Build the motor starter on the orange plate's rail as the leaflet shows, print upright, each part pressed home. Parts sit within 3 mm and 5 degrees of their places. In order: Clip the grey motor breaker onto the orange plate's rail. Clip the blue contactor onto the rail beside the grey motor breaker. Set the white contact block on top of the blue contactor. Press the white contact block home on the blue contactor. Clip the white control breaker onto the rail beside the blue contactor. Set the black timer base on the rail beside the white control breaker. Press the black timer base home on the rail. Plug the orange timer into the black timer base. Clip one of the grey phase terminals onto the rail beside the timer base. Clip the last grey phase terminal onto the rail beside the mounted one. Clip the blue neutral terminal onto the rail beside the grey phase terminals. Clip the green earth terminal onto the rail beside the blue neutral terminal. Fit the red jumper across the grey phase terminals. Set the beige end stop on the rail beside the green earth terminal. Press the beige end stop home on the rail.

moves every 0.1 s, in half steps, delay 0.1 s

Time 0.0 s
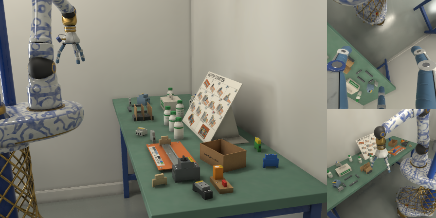C513 R379542718500600500447500585142t500418647i571541647m429541647e373459640

hold
R510502489t500506500i495497500m505497500
R527506472500502500500t500512500i490494500m510494500
R545512455500504500500t500511500i490494500m510494500
R559516442500506500500t500509499i491495499m509495499
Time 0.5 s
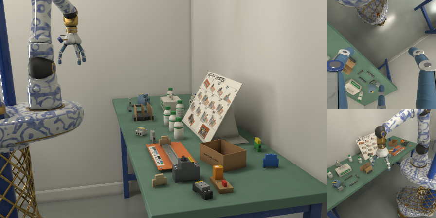C513 R381543716500600501447500585136t500424647i566538647m434538647e373458638

R573518429500506500500t500506500i491495500m509495500
R583522417500508500500t500505500i490495500m510495500
R588524410497508499500t500506500i490494500m510494500
R590524409497508499500t500507500i490494500m510494500
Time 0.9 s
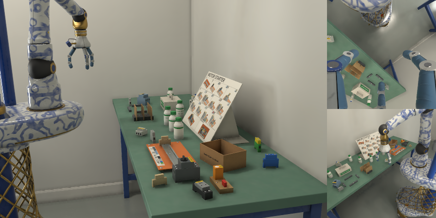C513 R396547701500600501451499587111t500434647i554531647m446531647e374456628

R591522411499508498500t500508500i490494500m510494500
R588524410499508498500t500508500i490494500m510494500
R588524410497508499500t500508500i491495500m509495500
R591524411497508499500t500508500i496498500m504498500
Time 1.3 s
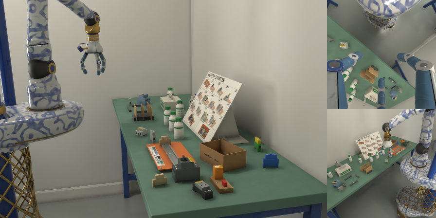C513 R415552682500600501457499590087t500443647i542524647m458524647e375456620

R591524411499508498500t500508500i497498500m503498500
R590524409499508498500t500510500
R590524409497508499500t500505499i490494498m510494498
R591526411497508499500t500518496i475486492m525486492
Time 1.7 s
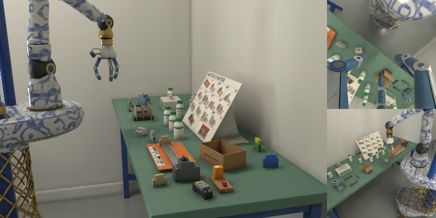C513 R436558660499600501463499593071t500455647i537521647m463521647e377456620

R594526412499508498500t500503500i498499500m502499500
R593524410499508498500t500499501i508505502m492505502
R593524410498508496500t500493502
R593526410496508497500e573524543
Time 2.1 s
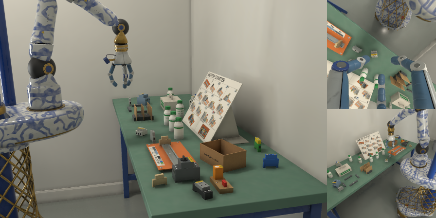C513 R455564641499600501468498595059t500460646i531518646m469518646e386458627

R587526407497508499500e579528536
R578526402499508498500e579532518
R553526391499510498500
R521526380499510498500
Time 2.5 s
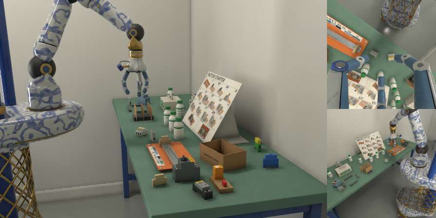C513 R472569621499600501474499597067t500458647i536521647m464521647e403463633

R497526376499508498500
R484526375499508498500
R480524377497508499500
R478524376497508499500
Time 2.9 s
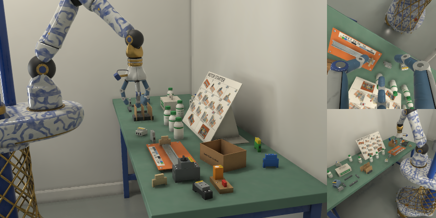C513 R471575594500600501480499598068t500458647i536521647m464521647e411466626

R478524376500508500500e537520456
R479524375500508500500
R480526377497508499500
R478526376497508499500
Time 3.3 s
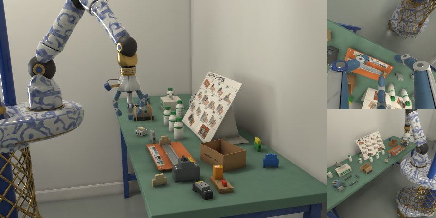C513 R466580568500600501486499599068t500458647i536521647m464521647e419470616

R478524376500508500500
R478524376500508500500
R478524376497508499500e528544427
R478524376497508499500e525548426
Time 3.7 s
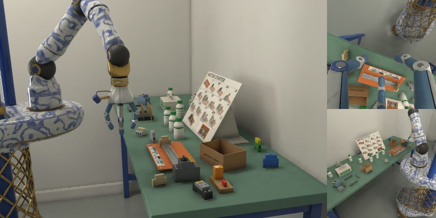C513 R461585541499600501492499600068t500458647i536521647m464521647e426478601

R480526377497508499500
R480526377499508498500e501552407
R479526375499508498500e490556403
R479524375497510499500
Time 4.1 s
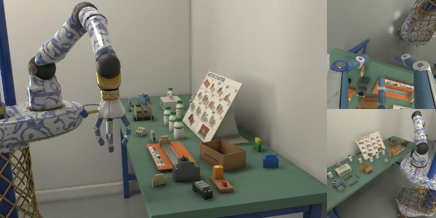C513 R457590518499600501496499600068t500458647i536521647m464521647e429489583

R481522383497508499500
R482520396497508499500
R485518412
R492514431499504498500
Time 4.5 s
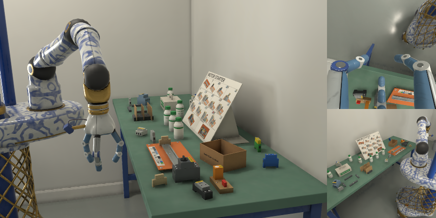C513 R452595493499600501502499600068t500458647i536521647m464521647e426504564

R495508456499504498500
hold
hold
R503498501
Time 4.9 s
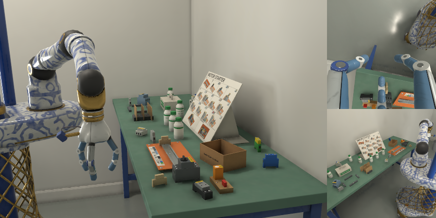C513 R450597483500600501505499600068t500458647i536521647m464521647e423513556

hold
hold
B503499503
B511496510
B521492520
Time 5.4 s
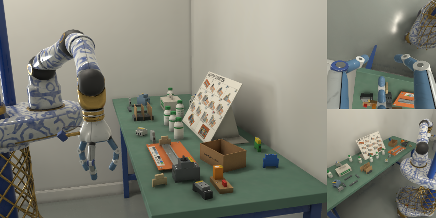C513 R451597483500600500505500600068t500458647i536521647m464521647e423513556

B531488529
B539485535
B544484539
B546484541
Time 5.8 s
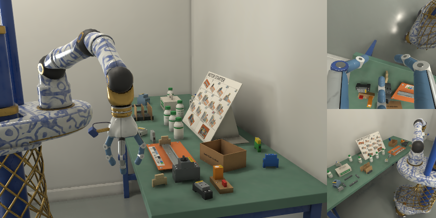C513 R473597493500600500497500600068t500458647i536521647m464521647e440513564

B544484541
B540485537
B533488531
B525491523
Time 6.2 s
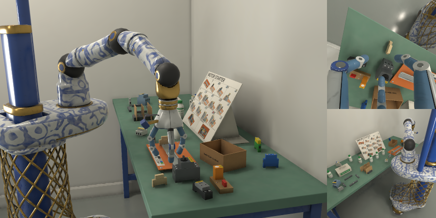C513 R502597510500600500486500599068t500458647i536521647m464521647e464513579

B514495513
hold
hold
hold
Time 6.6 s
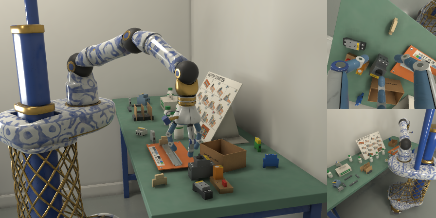C513 R517597521500600500480500598068t500458647i536521647m464521647e473513585

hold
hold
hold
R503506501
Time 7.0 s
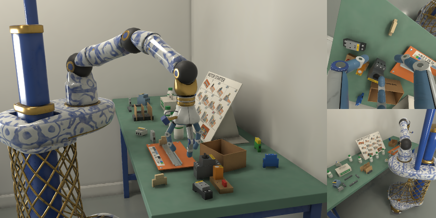C513 R517597521500600500481500598068t500458647i536521647m464521647e472513585

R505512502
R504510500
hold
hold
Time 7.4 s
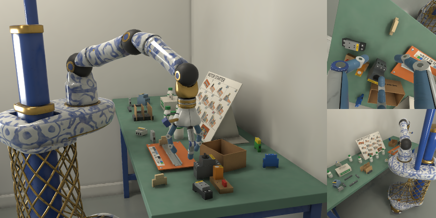C513 R517599521500600500481500598068t500458647i536521647m464521647e473514585

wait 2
R500492500t500502499i497498499m503498499
R500486500t500508499i490494498m510494498
R500488500t500503499i497498499m503498499
Rt500500501i501501501m499501501
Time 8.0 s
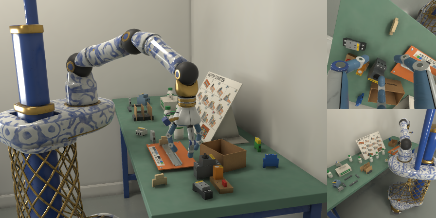C513 R517598521500600500481500598061t500461646i533519646m467519646e473514585

Rt500497501
hold
hold
B499494500
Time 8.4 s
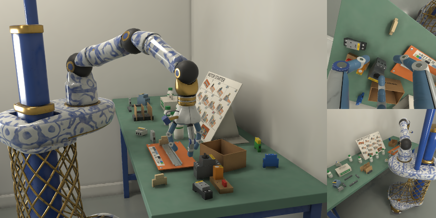C513 R518597521500600500481500598063t500461647i534520647m466520647e472513585

B497484500
B495476500
R501502497500500500500 B495474499
B496478499
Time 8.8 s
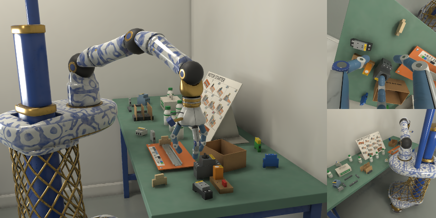C513 R522597515500600500481500598063t500461647i534520647m466520647e476513580

B498487500
hold
hold
hold
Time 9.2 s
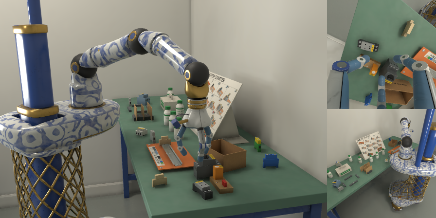C513 R524597511500600500481500598063t500461647i534520647m466520647e480513575

hold
hold
R502500504
R512502516
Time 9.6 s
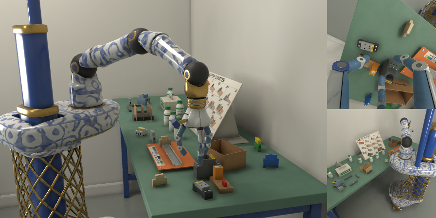C513 R524597511500600500481500598063t500461647i534520647m466520647e479513575

R526504532
R538506548500502500500
R544506557
R539506550500502500500
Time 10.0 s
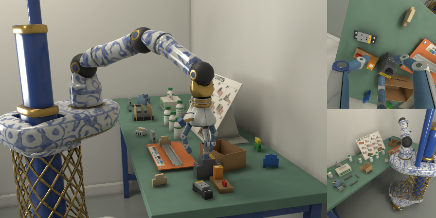C513 R530598519500600500482500598063t500461647i534520647m466520647e482513579

R531504538500502500500
R516502521
hold
R500500500
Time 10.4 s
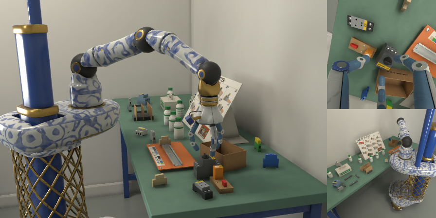C513 R536599525500600500482500598063t500461647i534520647m466520647e484512584

hold
hold
Rt500477500i502501500m498501500
Rt500474500
hold
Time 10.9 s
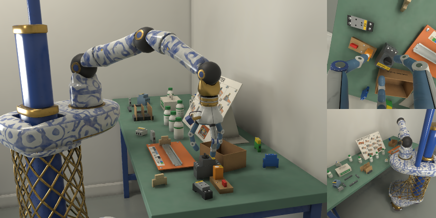C513 R536599525500600500482500598066t500456647i534520647m466520647e484512583

hold
hold
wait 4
R501514502
R501530502498502501500
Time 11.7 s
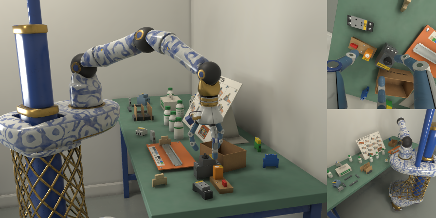C513 R536599525500600500482500598082t500435647i535521647m465521647e484512583

R500540500
R500542500
R500534500
R500522500
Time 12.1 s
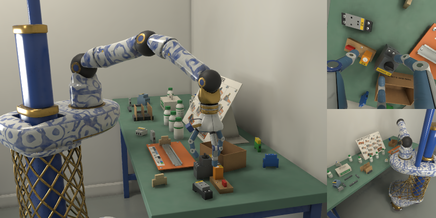C513 R536605525500600499483501599083t500435647i535521647m465521647e486516583

hold
hold
hold
hold
hold
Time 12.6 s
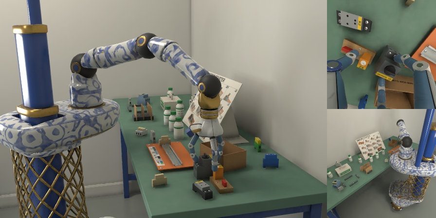C513 R536609525500600499483501599083t500435647i535521647m465521647e486518583

Ri492495500m508495500
hold
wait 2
Rm504497499
Ri497498499m506496498
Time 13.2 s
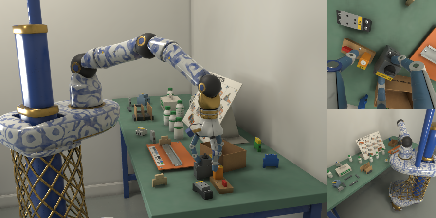C513 R536609525500600499483501599073t500435647i529517647m470517647e486518583

Ri495498498m508496497
Ri494497497m508497497
Ri493498497m508498497
Ri492499498m509500498
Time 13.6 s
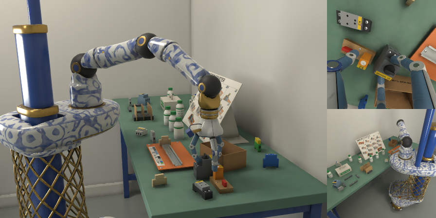C513 R536610525500600499483501599070t500435647i529515646m472514646e486518583

hold
hold
hold
hold
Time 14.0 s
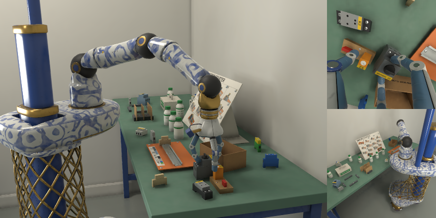C513 R536610525500600499483501599071t500435647i529515646m473515646e486518583

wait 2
R500476500
R500452500
R500430500e492466512
R498418505e492458517
